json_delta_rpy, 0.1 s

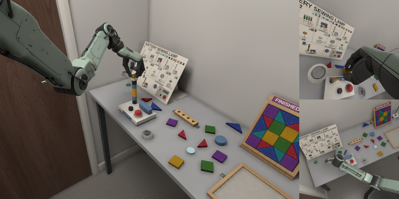R 724 107 223, 2 -2 -100, 62 -78 3, 17, tips 20 37 148, 31 74 150, 7 73 150, -14 51 67. Base. Camera -82 -475 704, 72 43 -54, 52 -85 2

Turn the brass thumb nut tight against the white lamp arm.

{"arm": {"rotation": {"roll": -0.1, "pitch": -0.1, "yaw": -7.8}, "grip": 0.02}}
